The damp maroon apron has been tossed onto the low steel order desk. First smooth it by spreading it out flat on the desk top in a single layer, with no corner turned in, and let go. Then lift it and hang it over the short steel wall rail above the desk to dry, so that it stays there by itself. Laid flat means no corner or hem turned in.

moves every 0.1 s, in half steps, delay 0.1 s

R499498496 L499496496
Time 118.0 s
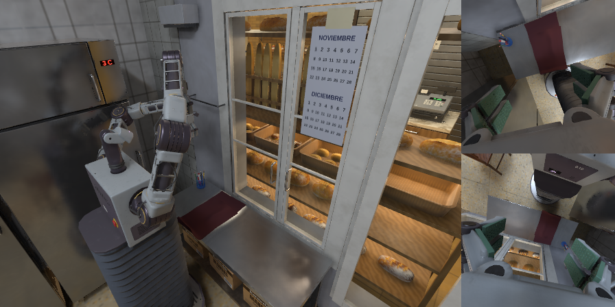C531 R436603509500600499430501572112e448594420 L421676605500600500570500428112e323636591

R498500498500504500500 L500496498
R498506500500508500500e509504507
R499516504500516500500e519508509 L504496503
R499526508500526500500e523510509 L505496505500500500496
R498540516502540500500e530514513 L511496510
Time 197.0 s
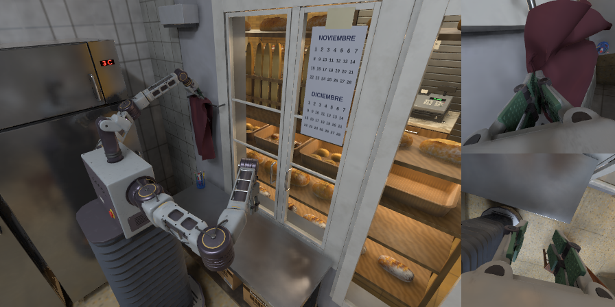C531 R514708459500600500570500429050e482661363 L439631671546577545445564446002e336627592

hold
hold
L498494500
hold
hold
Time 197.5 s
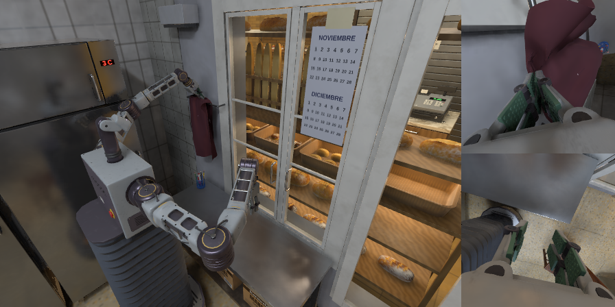C531 R514708459500600500570500429050e482661363 L439631671546577545446564446002e337626592

hold
hold
hold
hold
hold
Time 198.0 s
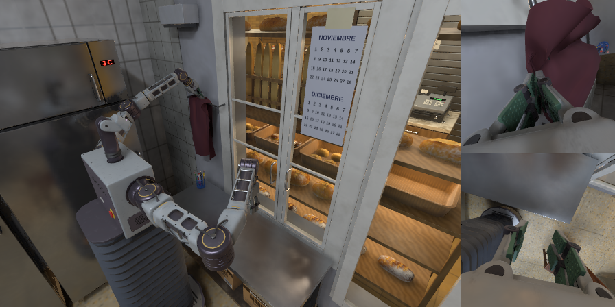C531 R514708459500600500570500429050e482661363 L439631671546577545446564446002e337626592

hold
hold
hold
hold
hold
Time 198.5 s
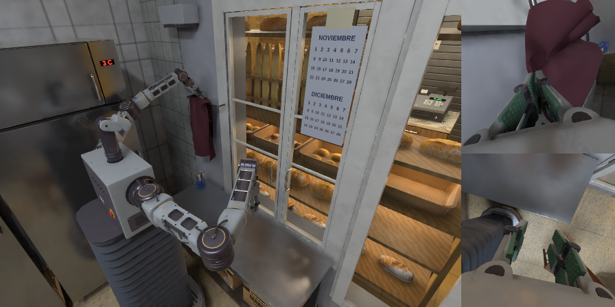C531 R514708459500600500570500429050e482661363 L439631671546577545446564446002e337626592

hold
hold
hold
hold
hold
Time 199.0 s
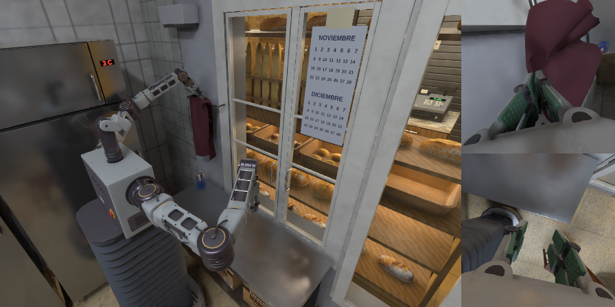C531 R514708459500600500570500429050e482661363 L439631671546577545446564446002e337626592

hold
hold
hold
hold
hold
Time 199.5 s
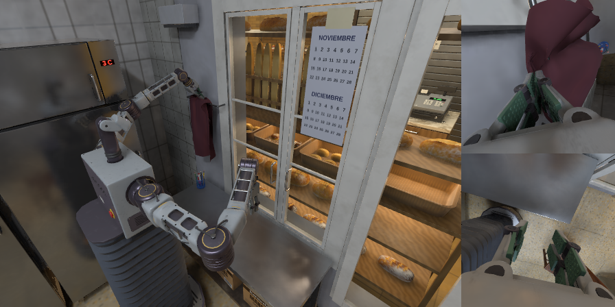C531 R514708459500600500570500429050e482661363 L439631671546577545446564446002e337626592

hold
hold
hold
hold
hold
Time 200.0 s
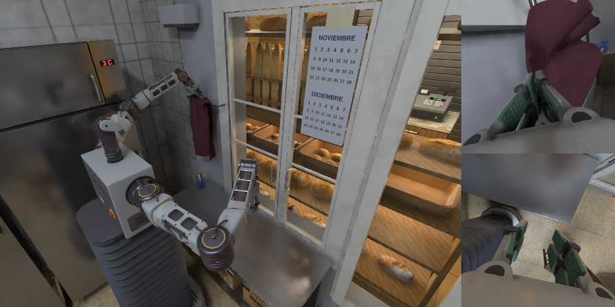C531 R514708459500600500570500429050e482661363 L439631671546577545446564446002e337626592

hold
hold
hold
hold
hold
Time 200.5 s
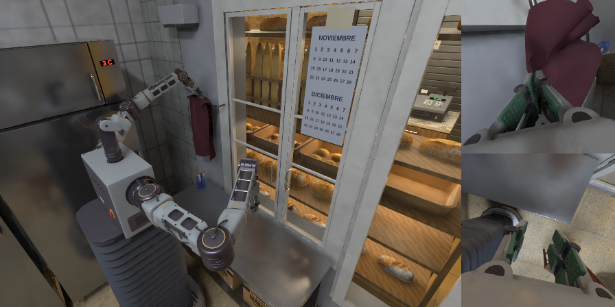C531 R514708459500600500570500429050e482661363 L439631671546577545446564446002e337626592

hold
hold
hold
hold
L496498497500500500527
hold
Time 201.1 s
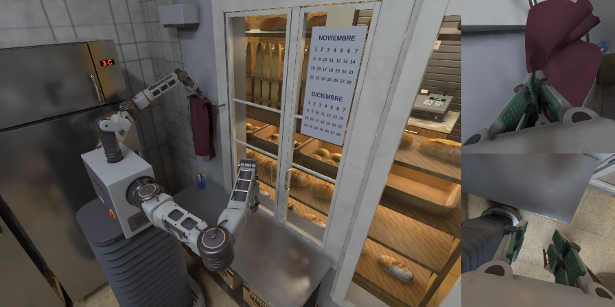C531 R514708459500600500570500429050e482661363 L439631671546577545446564446003e337626592

hold
hold
hold
L494492497500500500503
L491486495500500500509
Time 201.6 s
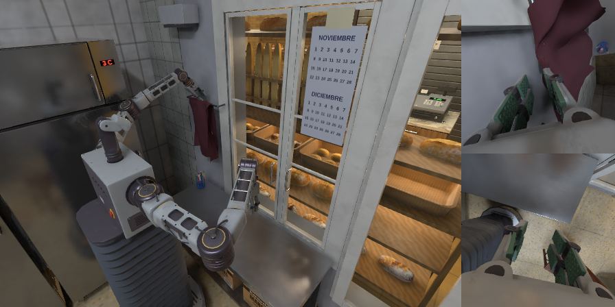C531 R514708459500600500570500429050e482661363 L439631671546577545445564446033e336626592

L486476488
L479466481500500500508
L474456472
L473450464500500500506e487478490
L479454450498498502500e488474488
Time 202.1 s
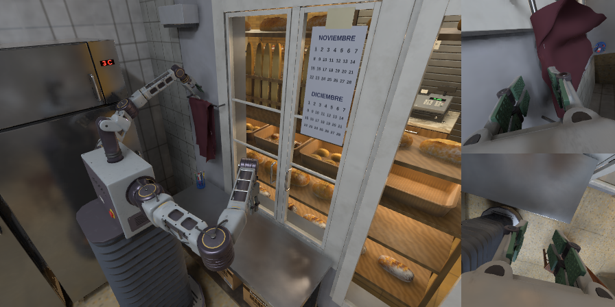C531 R514708459500600500570500429050e482661363 L435622666546576545445564446053e332623591

L489460436497496504504
L502470417495494503500
L510476402495494505503
L515482397493494505500
L517484395493494505503e513476484
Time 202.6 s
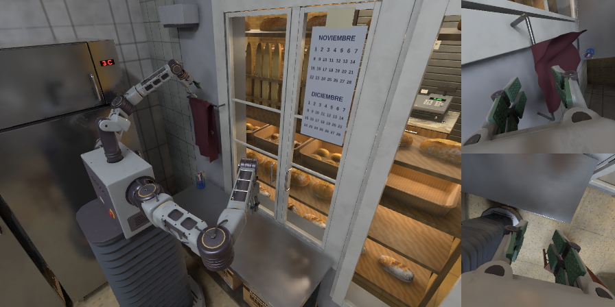C531 R514708459500600500570500429050e483661363 L436615645541579545446561442060e329618588

L523490398493494505500e519474483
L530494395493496505500e529476484
L533500398493496505500e535480485
L535504400493496505504e539482483
L537504402493496505500e543480480
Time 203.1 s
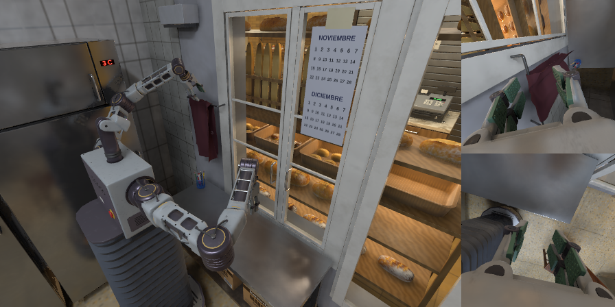C531 R514708459500600500570500429050e483661363 L443614621536583543447556437065e332613585

L537502400493496505500e546480478
L532502404495496503500e546482478
L527504415495496503503e542484478
R496496501 L520502436
L512500461498498502500
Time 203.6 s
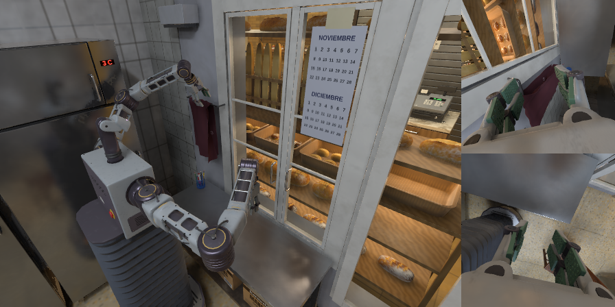C531 R514708459500600500570500429050e483661363 L453616596531586541447551432070e343607579

L503500482
L499500496
L496498501498500500500
hold
hold
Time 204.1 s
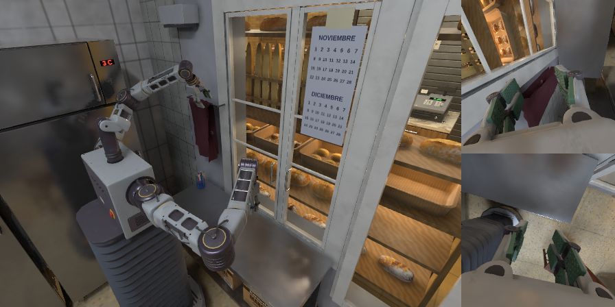C531 R514708460500600500570500429050e483661363 L454616594530587540447550431070e344607578

hold
hold
hold
hold
hold
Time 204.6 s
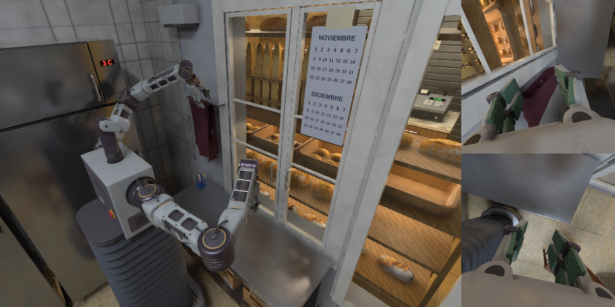C531 R514708459500600500570500429050e483661363 L454616593530587540447550431070e344607578

hold
hold
hold
hold
hold
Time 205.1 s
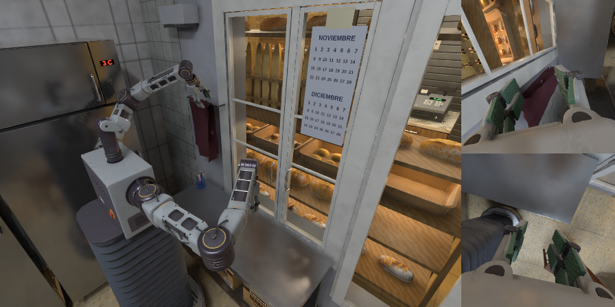C531 R514708460500600500570500429050e483661363 L454616593530587540447550431070e344607578

done
